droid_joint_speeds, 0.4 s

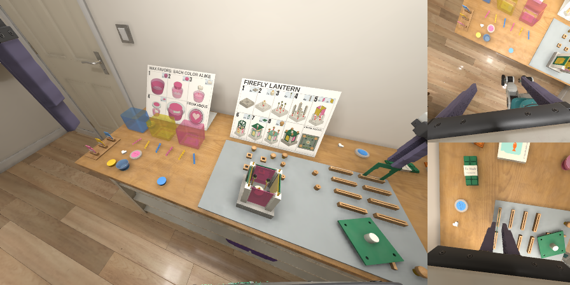R joints 106 71 -117 51 -78 84 -91, 431 -663 132, 0 0 -100, -93 38 0, 18. L joints 155 57 -118 108 -49 108 -121, 331 290 403, 0 0 -100, 18 -98 0, 128. Torso joints 372. Base. Camera 151 -3 543, 70 -3 -72, -4 -100 0

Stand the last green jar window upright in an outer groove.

[-0.12, 0.00, 0.01, -0.05, 0.07, -0.10, -0.07, 0.86, 0.00, 0.00, 0.00, 0.00, 0.00, 0.00, 0.00, 0.00, 0.000, 0.000, 0.000, 0.000]
